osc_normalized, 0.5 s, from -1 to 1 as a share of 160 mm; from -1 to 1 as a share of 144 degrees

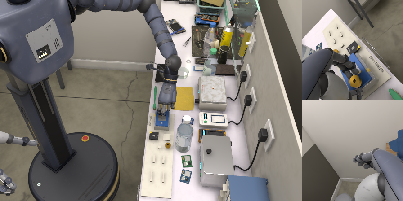R 459 -372 500, 76 36 -54, 45 -89 3, 96, tips 15 -12 123, 21 106 124, 4 106 125, -13 107 122, -28 104 102. L 443 275 60, -1 0 -100, -35 94 0, 27, tips 15 -26 125, 24 -68 125, 7 -68 125, -10 -41 65, -22 -40 58. Base. Camera 896 -499 1097, -38 56 -74, 83 56 1

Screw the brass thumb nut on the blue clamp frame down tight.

[0.000, 0.000, 0.000, 0.000, 0.000, 0.000, -1.00, 0.000, 0.000, 0.000, 0.000, 0.000, 0.000, 0.000, 0.000, 0.000, 0.000, 0.000, 0.000, 0.000, 0.000, 0.000, -0.005, -0.008, 0.000, 0.002, 0.000, 0.206, 0.46, 0.000, 0.000, 0.000, 0.000, 0.000, 0.000, 0.000, 0.000, 0.000, 0.000, 0.006, 0.003, 0.003, 0.002, 0.007, 0.000, 0.000, 0.000]
